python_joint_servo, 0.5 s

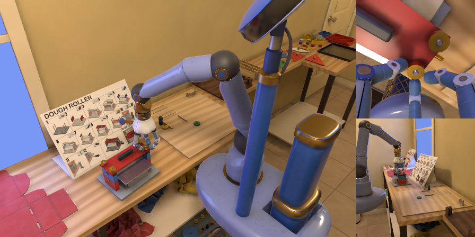R joints -71 16 -37 111 12 56 109, 373 254 131, 0 0 -100, 16 -99 0, 27, tips 0 -22 145, 3 20 140, -20 10 145. Torso joints 517. Base. Camera -398 738 909, 62 -53 -58, -65 -76 -1
arm.servo_j([-1.231, 0.285, -0.639, 1.936, 0.205, 0.977, 1.910])
arm.gripper.move(0.027)
arm.move_thumb(0.000, -0.022, 0.145)
arm.move_index(0.003, 0.020, 0.140)
arm.move_middle(-0.020, 0.010, 0.145)
torso.move(0.517)
base.move(0.000, 0.000, 0.000)

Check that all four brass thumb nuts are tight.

arm.servo_j([-1.081, 0.257, -0.457, 1.939, 0.133, 0.967, 0.927])
arm.gripper.move(0.032)
arm.move_thumb(0.000, -0.025, 0.146)
arm.move_index(0.018, 0.016, 0.146)
arm.move_middle(-0.021, 0.012, 0.146)
